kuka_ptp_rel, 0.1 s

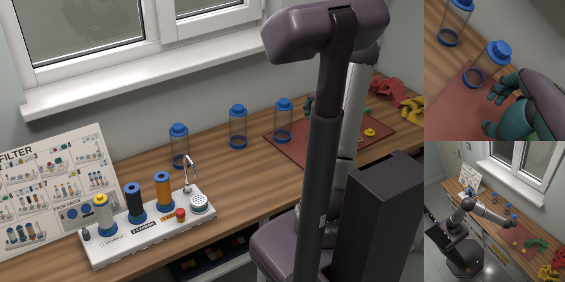R joints 51 33 3 95 48 41 -91, 476 -324 950, 0 2 -100, 99 12 0, 30, tips 15 24 124, 24 70 125, 6 69 125, -10 40 66, -21 39 60. Torso joints 666. Base. Camera -507 595 1868, 70 -37 -61, -49 -87 -4

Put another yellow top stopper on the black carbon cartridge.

PTP_REL {A1 1.67, A2 2.10, A3 -0.43, A4 -2.78, A5 -0.58, A6 1.57, A7 -0.98}
